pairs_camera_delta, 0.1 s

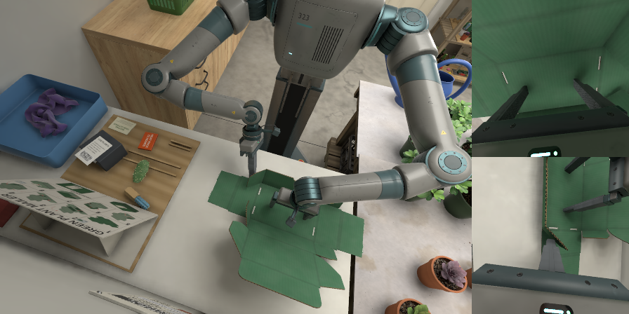R 66 73 935, 4 87 49, -39 47 -79, 0. L 200 203 899, 0 41 91, -94 -32 14, 120. Base. Camera 875, 5 -53 -85

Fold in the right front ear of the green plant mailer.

R: position x=+22 y=+23 z=-25 rotation rx=-1.6 ry=+3.0 rz=-2.0 | L: position x=+2 y=+4 z=+11 rotation rx=+0.7 ry=+0.4 rz=-0.1 grip=+1 | base forward=+0 left=+0 turn_left=+0.0
